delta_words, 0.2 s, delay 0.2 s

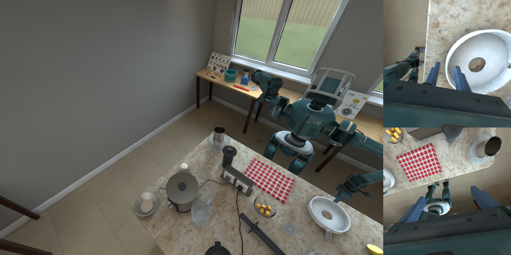R 470 675 841, 0 100 0, -70 0 71, 110. L 924 1086 432, -3 100 -6, -69 -6 -72, 34. Base. Camera 1161, -2 69 72, 100 3 0

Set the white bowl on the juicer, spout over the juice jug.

R right 0 L left 1 down 44 near 3 tipaway 0 B500500500
